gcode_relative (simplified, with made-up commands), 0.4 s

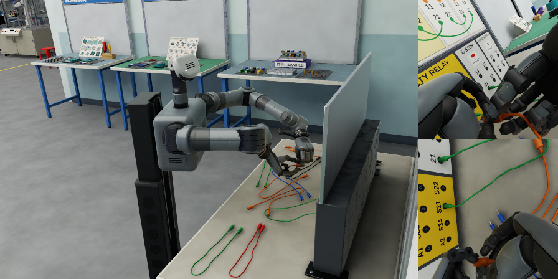R 533 44 144, 92 37 -12, 5 -42 -91, 15, tips 17 30 123, 25 62 125, 6 62 125, -13 41 66. L 559 42 139, 0 -37 -93, -32 88 -35, 0, tips 18 -33 108, 25 -56 108, 6 -45 64, -14 -43 56. Base. Camera 492 -1497 921, -20 90 -39, 98 19 -6

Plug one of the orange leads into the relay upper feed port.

T1 G91 G1 X0.1 Y0.2 Z-0.3 A0.0 B0.0 C0.0 S3.1
T1 M100 (thumb) 0.1 2.5 0.2
T1 M100 (index) -0.3 -4.0 0.2
T1 M100 (middle) 0.0 -6.7 0.2
T1 M100 (ring) 0.0 0.1 0.9
T2 G91 G1 X0.0 Y0.0 Z0.0 A0.0 B0.0 C0.0 S0.0
